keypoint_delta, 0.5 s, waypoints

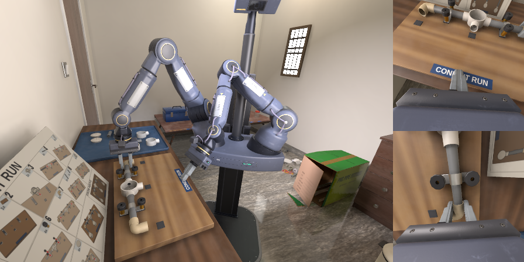R -295 441 680, 0 100 0, -92 0 -40, 25. L -33 442 609, -56 73 -39, -58 -1 82, 0. Base. Camera 478, 1 36 93, 100 -4 0

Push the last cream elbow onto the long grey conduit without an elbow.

R502501497479499486525499506 L503513501506508508511508501 B500500500
